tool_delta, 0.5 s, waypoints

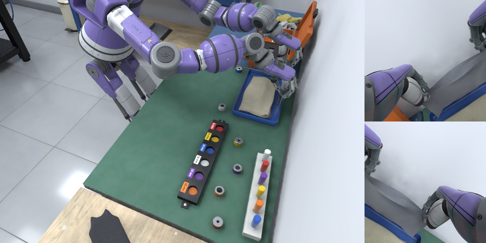R 368 599 712, 22 97 -10, 90 -24 -38, 0, tips 16 42 121, 21 57 124, 4 58 124, -13 56 121. L 444 601 890, 22 97 -9, -89 24 38, 0, tips 16 -42 123, 21 -57 125, 4 -57 124, -13 -53 122. Base. Camera 731, 0 73 68, 100 0 0

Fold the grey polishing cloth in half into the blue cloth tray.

R500486511502500500499t500502499i500498499m500500500r500501500 L500514510498500500499t500494498i500506498m500501500r500500500 B500500500
